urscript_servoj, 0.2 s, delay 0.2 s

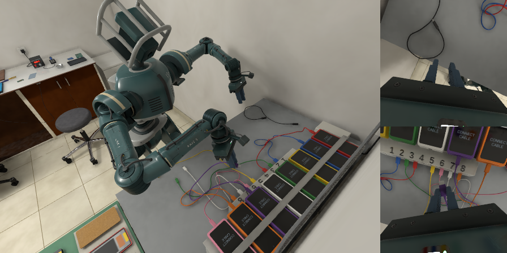R joints 84 35 -76 103 71 -92 59, 516 -117 172, 33 4 -94, 11 -99 0, 15. L joints 53 91 -57 130 77 -70 35, 380 357 121, 34 -4 -94, -12 -99 0, 27. Torso joints 376. Base. Camera 660 -546 766, -45 60 -66, 85 52 -10
servoj([1.4676, 0.6023, -1.3218, 1.7931, 1.2343, -1.6016, 1.0295]) # right
rq_move(221) # right
servoj([0.9333, 1.5924, -0.9969, 2.2744, 1.3376, -1.2220, 0.6060]) # left
rq_move(193) # left
set_torso([0.376])
set_base([0.000, 0.000, 0.0000])

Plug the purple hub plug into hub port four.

servoj([1.4956, 0.2211, -1.3652, 1.3888, 1.1147, -1.6891, 1.3944]) # right
rq_move(255) # right
servoj([0.9336, 1.5925, -0.9969, 2.2741, 1.3384, -1.2211, 0.6052]) # left
set_base([0.000, 0.000, -0.0002])
